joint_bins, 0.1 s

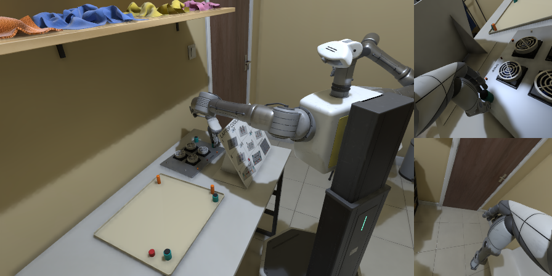R joints -14 84 52 128 90 -91 31, 427 -523 362, 0 0 -100, 100 0 0, 104, tips 9 -10 133, 25 112 135, 7 113 135, -11 113 131. L joints 82 40 -107 50 -53 98 18, 623 249 42, 0 1 -100, 100 0 0, 31, tips 15 -27 134, 26 -74 135, 6 -74 135, -11 -43 69. Torso joints 666. Base. Camera -539 856 819, 78 -38 -49, -46 -89 -5

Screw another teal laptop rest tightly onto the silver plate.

128 128 128 128 129 128 128 255 128 128 128 128 128 128 128 128 128 128 128 128 124 137 131 135 144 113 159 78 128 128 128 128 128 128 128 128 128 128 128 128 127 128 128 128
